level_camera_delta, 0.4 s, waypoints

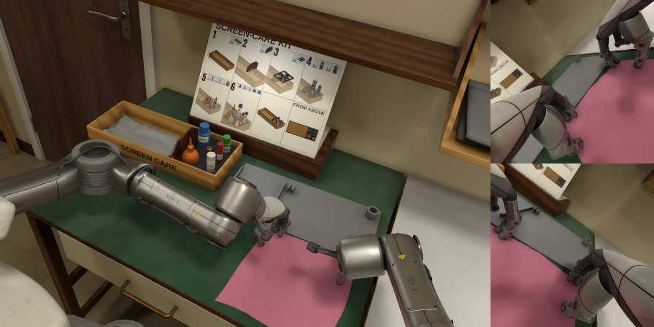R 301 784 544, 1 100 3, 51 -3 86, 37, tips 14 24 134, 25 76 135, 7 77 135, -11 44 68. L 130 783 635, 2 100 3, -73 4 -68, 39, tips 14 -24 134, 25 -79 135, 7 -79 135, -11 -43 72. Base. Camera 800, 6 65 76, 100 -9 0

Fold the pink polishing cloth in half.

R501499501500499499496t500503500i500499500r500500499 L500500500500499500502t500502500i500500500m500500500r499500500 B500500500
